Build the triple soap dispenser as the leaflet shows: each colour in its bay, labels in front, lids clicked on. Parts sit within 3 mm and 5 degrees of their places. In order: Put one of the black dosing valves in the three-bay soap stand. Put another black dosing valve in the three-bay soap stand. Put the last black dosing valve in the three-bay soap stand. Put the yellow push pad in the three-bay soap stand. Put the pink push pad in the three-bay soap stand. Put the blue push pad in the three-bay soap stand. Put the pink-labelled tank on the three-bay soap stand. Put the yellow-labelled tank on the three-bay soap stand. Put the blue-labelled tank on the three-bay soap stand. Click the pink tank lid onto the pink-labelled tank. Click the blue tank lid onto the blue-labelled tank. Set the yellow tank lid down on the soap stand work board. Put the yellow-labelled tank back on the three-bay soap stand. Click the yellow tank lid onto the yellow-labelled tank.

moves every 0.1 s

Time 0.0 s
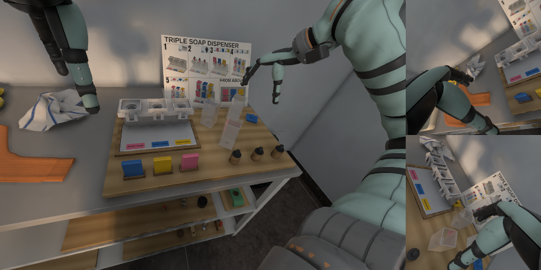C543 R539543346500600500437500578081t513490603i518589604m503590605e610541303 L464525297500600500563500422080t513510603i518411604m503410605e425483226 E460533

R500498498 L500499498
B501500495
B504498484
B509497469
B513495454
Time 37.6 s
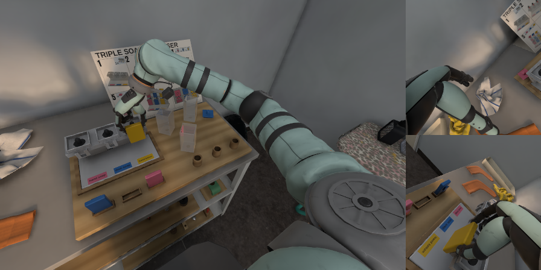C547 R451586338500600500414500448028t513512604i513567605m505538553e537563337 L384530292500600500551500414080t513510603i518411604m503410605e381505201 E469541

hold
R501502502
R500506504
R500506503
R501504501
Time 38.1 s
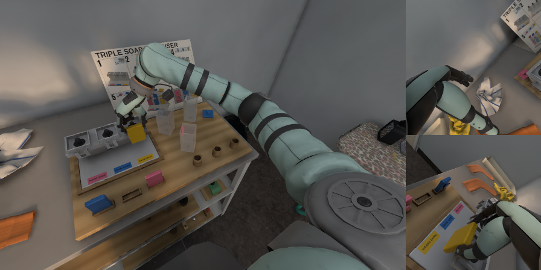C547 R450589340500600500414500448028t513512604i513567605m505538553e537564337 L384530292500600500551500414080t513510603i518411604m503410605e381505201 E469541

R501503499
R501503499
R501504499
R501504499
hold
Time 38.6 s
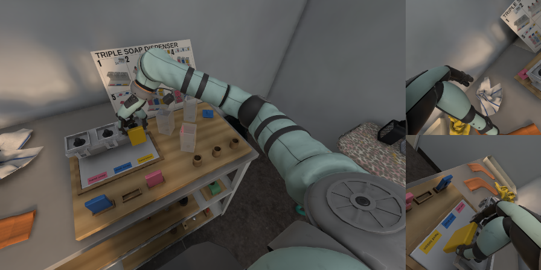C547 R450591340500600500414500448028t513512604i513567605m505538553e537566336 L384530292500600500551500414080t513510603i518411604m503410605e381505201 E469541

hold
hold
R501502499
R501507499
R502507500
R502506500t502513498i501487498
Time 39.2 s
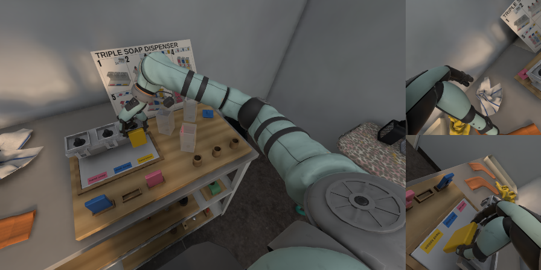C547 R450594340500600500414500448028t513512604i513567605m505538553e537568336 L384530292500600500551500414080t513510603i518411604m503410605e381505201 E469541

R501504499t500504500i500496500
R501501499t500499500i500501500
Rt500499500i500501500
R501497499t500498500i500502500
R501494499t500498500i500502500
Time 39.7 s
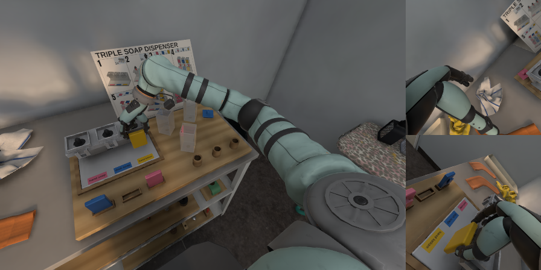C547 R450595340500600500414500449031t513510604i513569605m505538553e537568336 L384530292500600500551500414080t513510603i518411604m503410605e381505201 E469541

R501491499t500494500i500505500m500500501
R501486499t500495500i500504500m500499505
R502483498t500497500m500500505
R505490493m500500505
R509500486m500500505
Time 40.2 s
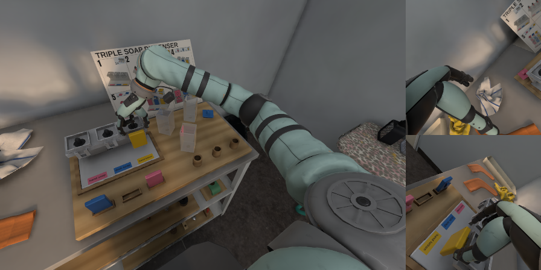C547 R451590338500600500414500448038t513505604i513574605m505537558e538565337 L384530292500600500551500414080t513510603i518411604m503410605e381505201 E469541

R514507477e515513498
R518511471m500500503
R520513467
R522514465499500500500m500500501
R521514466
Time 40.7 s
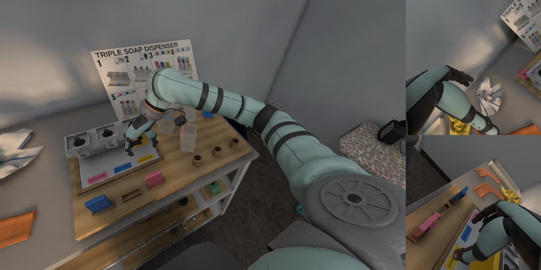C547 R459595325500600501414500449038t513505604i513574605m505537562e549572335 L384530292500600500551500414080t513510603i518411604m503410605e381505201 E469541

R519513470
R515510476
R510506483
R505503491
hold
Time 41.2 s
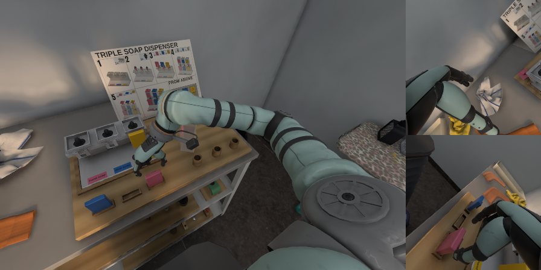C547 R467601312500600500414500449038t513505604i513574605m505537562e555576333 L384530292500600500551500414080t513510603i518411604m503410605e381505201 E469541

hold
hold
R500505499500499500500
R500512499500498500500
R500515500
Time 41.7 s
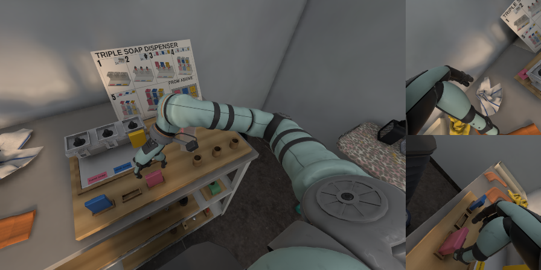C547 R466605312500600500415500447038t513505604i513574605m505537562e555578333 L384530292500600500551500414080t513510603i518411604m503410605e381505201 E469541

R501514499t500503500i500498500
R501510499t500505500i500496500e500511495
R501506499i500496500
Rt500505500i500496500
Rt500504500i500495500
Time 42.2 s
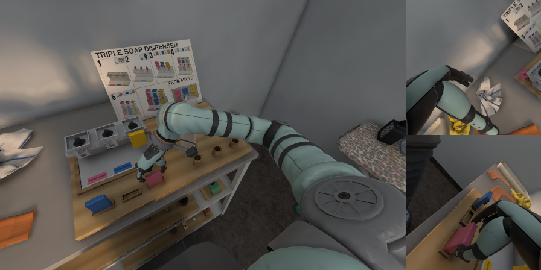C547 R466610312500600500415500447031t513510604i513570605m505537562e556582331 L384530292500600500551500414080t513510603i518411604m503410605e381505201 E469541

R501499500t500504500
Rt500501500i500498500
R501498499t500508499i500492499m500500499
R500493499t501514498i501486498m500500497
R499487500t501517498i502484498
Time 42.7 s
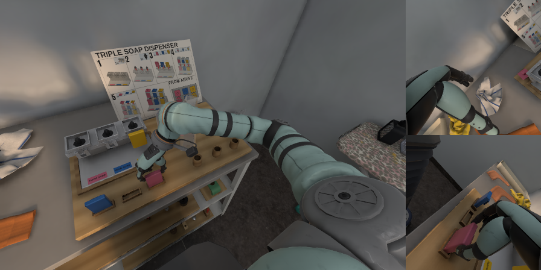C547 R466609312500600500415500447028t513511604i513567605m505537561e555581331 L384530292500600500551500414080t513510603i518411604m503410605e381505201 E469541

R493480500t501518497i502483497m500500497
R484475501m500500497
R470475503i501483497
R459478505m500500497
R454480505500501500500
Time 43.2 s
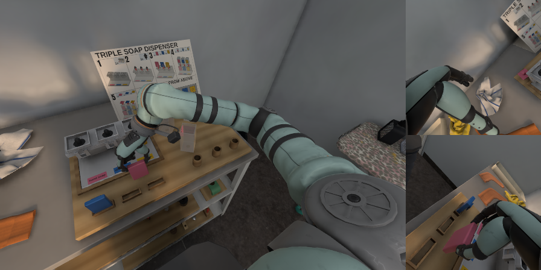C547 R454598314500600499415500447027t513512604i513567605m505537557e541573335 L384530292500600500551500414080t513510603i518411604m503410605e381505201 E469541

R453480505
R453481505m500500498
R454481505
R456482505501501501500
R460485504m500501498
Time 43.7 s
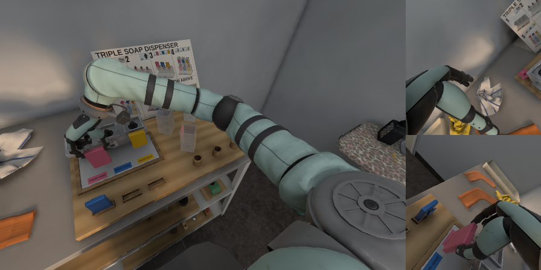C547 R430589317501600499415501448027t513512604i513567605m505537554e516563331 L384530292500600500551500414080t513510603i518411604m503410605e381505201 E469541

R469491503
R479496502
R490498501
hold
hold
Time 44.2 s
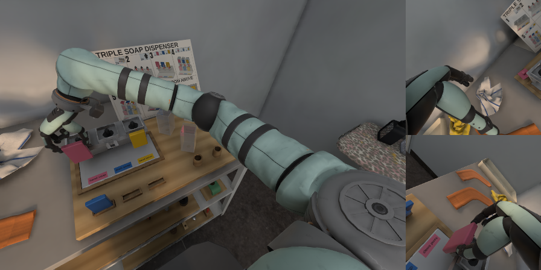C547 R417586318501600500415500448028t513512604i513567605m505538553e506560327 L384531292500600500551500414080t513510603i518411604m503410605e381505201 E469541

R502499500
R501500500
R500502503501500501500
R500505505501500502500
R501505503501500502500
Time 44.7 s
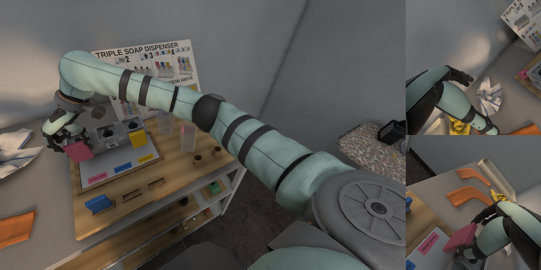C547 R417588320499600501414500448028t513512604i513567605m505538553e506561327 L384531292500600500551500414080t513510603i518411604m503410605e381505201 E469541

R501503501
R501503500
R502503499
R502503499
R501503500
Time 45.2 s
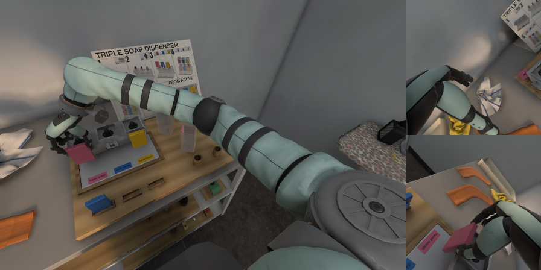C547 R417590320499600501414499448028t513512604i513567605m505538553e507563327 L384530292500600500551500414080t513510603i518411604m503410605e381505201 E469541

hold
R502499499
hold
hold
hold
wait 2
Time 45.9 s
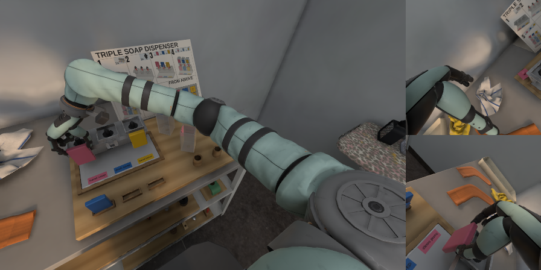C547 R417591320499600501414499448028t513512604i513567605m505538553e507563326 L384530292500600500551500414080t513510603i518411604m503410605e381505201 E469541

R502498500
hold
hold
R502502500
R502506500
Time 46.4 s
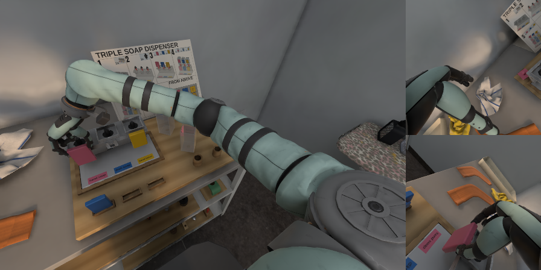C547 R417592320498600501415499448028t513512604i513567605m505538553e507564327 L384530292500600500551500414080t513510603i518411604m503410605e381505201 E469541

R502507499
R501506499t501513498i501487498
R501504500t500504500i500496500
R502502500t500499500i500501500
Rt500499500i500501500
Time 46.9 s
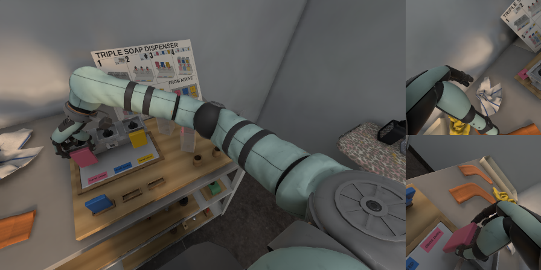C547 R417595320498600501414499448029t513511604i513568605m505538553e507566326 L384530292500600500551500414080t513510603i518411604m503410605e381505201 E469541

R501497500t500498500i500502500
R501494500t500498500i500502500
R502491499t500494500i500505500m500500501
R502485499t500495500i500504500m500499505
R502482498
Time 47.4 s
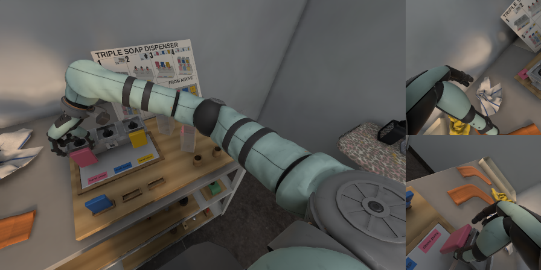C547 R417591320498600501414499448037t513506604i513573605m505538554e507564326 L384531292500600500551500414080t513510603i518411604m503410605e381505201 E469541

R506490492t500499500m500500505
R510501486m500500505
R514509478
R518512472499500499500m500499503
R521513468m500500502e514518502
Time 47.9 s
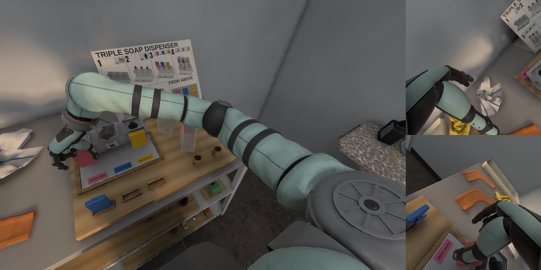C547 R423594309499600501414500448038t513505604i513574605m505537561e512567328 L384530292500600500551500414080t513510603i518411604m503410605e381505201 E469541

R521515465
R520514466m500500501
R519512469499500499500
R516510476
R511507484
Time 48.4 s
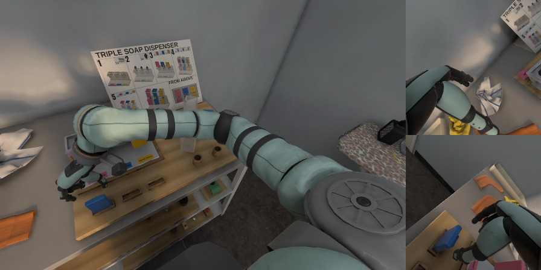C547 R432601293500600501414500449038t513505604i513574605m505537563e518574329 L384530292500600500551500414080t513510603i518411604m503410605e381505201 E469541

R506503491
hold
hold
hold
R501505500
R501512500
